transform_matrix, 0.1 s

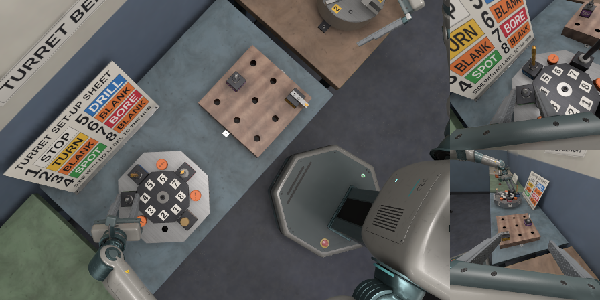R 464 -384 286, 47 67 -57, 82 -57 0, 128. L 769 384 107, 31 -47 -83, -84 -55 0, 48. Camera 555 159 1221, 3 -6 -100, -86 -51 1
right matrix: 0.330 0.819 0.469 0.464 0.467 -0.574 0.673 -0.384 0.820 -0.003 -0.572 0.286; gripper: 0.128
left matrix: 0.453 -0.837 0.308 0.769 -0.692 -0.548 -0.471 0.384 0.563 0.000 -0.827 0.107; gripper: 0.048

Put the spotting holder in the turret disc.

right matrix: 0.330 0.819 0.470 0.464 0.466 -0.574 0.673 -0.385 0.821 -0.004 -0.571 0.287
left matrix: 0.452 -0.838 0.306 0.769 -0.692 -0.546 -0.473 0.383 0.563 0.002 -0.826 0.114; gripper: 0.061
